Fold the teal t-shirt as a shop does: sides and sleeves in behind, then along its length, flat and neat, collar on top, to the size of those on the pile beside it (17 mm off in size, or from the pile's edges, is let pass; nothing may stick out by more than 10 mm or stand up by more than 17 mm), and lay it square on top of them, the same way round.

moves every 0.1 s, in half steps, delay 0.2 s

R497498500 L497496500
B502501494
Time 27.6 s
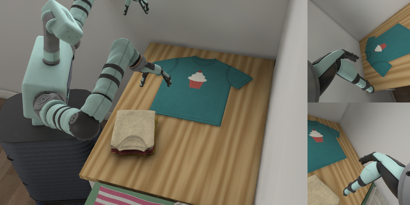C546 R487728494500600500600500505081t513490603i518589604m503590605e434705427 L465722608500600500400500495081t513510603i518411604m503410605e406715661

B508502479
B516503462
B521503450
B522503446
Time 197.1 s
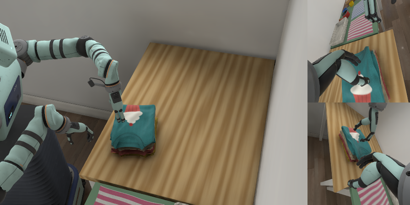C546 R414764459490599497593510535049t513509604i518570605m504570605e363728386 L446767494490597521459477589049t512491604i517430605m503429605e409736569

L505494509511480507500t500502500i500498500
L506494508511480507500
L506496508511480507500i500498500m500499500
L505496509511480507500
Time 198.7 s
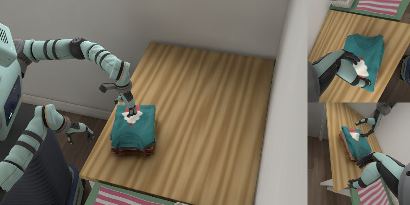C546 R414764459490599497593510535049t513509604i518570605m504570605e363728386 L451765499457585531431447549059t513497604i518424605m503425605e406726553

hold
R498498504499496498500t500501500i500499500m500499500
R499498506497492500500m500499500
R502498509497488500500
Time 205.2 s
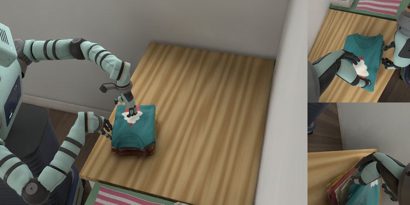C546 R434786485541591498486508599026t513520604i518558606m503559605e384760405 L451766499457585531431447549059t513497604i518424605m503425605e406726553

R481494502e496506498
R486494501e497508500
R488494502
R490496500
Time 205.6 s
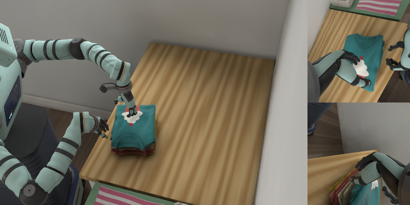C546 R431785485541591498486508599026t513520604i518558606m503559605e382760403 L451766499457585531431447549059t513497604i518424605m503425605e406726553

R491496502
hold
hold
R498496501
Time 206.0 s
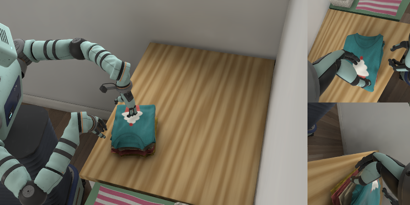C546 R429785485541591498486508599026t513520604i518558606m503559605e382760402 L451766499457585531431447549059t513497604i518424605m503425605e406726553

hold
R498496501499502498500
R499498498
R499498496500500497500
R501498494501500494500
R504498492501500492500
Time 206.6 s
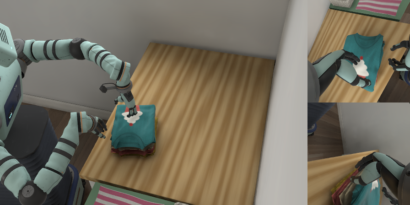C546 R429785484542591497487509599026t513520604i518558606m503559605e382760402 L451766499457585531431447549059t513497604i518424605m503425605e406726553

R505500491501500492500
R505500491499500493500
R508498491499500493500
R511496494
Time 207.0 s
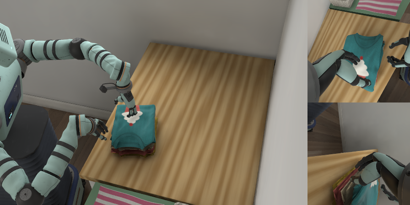C546 R431785482547588498488509599026t513520604i518558606m503559605e379761400 L451766499457585531431447549059t513497604i518424605m503425605e406726553

R513496497
R514496499
R513496500
R513496500
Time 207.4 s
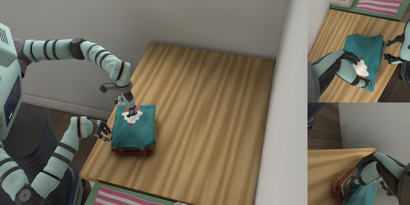C546 R434785480549587498488509599026t513520604i518558606m503559605e379762400 L451766499457585531431447549059t513497604i518424605m503425605e406726553

R511494501
R510494503
R507496502
R504496502
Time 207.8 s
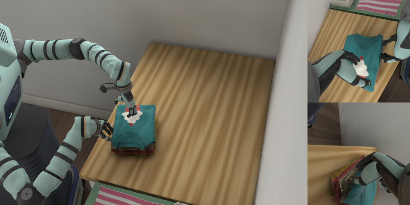C546 R437785480549587498488509599026t513520604i518558606m503559605e380762401 L451766499457585531431447549059t513497604i518424605m503425605e406726553

hold
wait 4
R498496504
hold
hold
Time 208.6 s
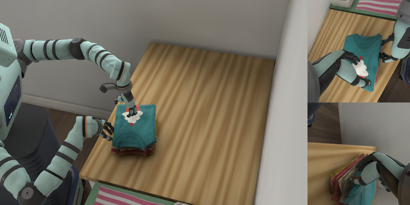C546 R438785480549587498488509599026t513520604i518558605m503559605e381761402 L451766499457585531431447549059t513497604i518424605m503425605e406726553

hold
R494498502
R491498502502498499500
R486498501
R481500502
